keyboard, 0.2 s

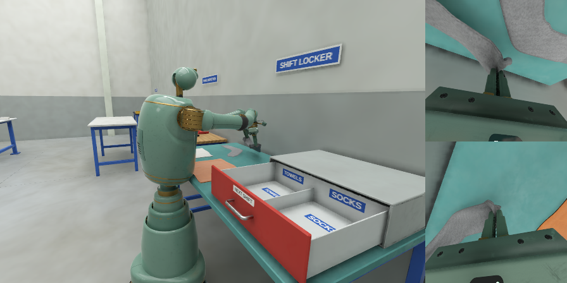R 307 312 1406, 19 98 -7, -36 0 -93, 4. L 290 312 1687, 33 92 22, -57 0 82, 3. Base. Camera 1265, 0 21 98, 100 -1 0

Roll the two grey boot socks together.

R> z2 L> x3 B -1 52 -0.1
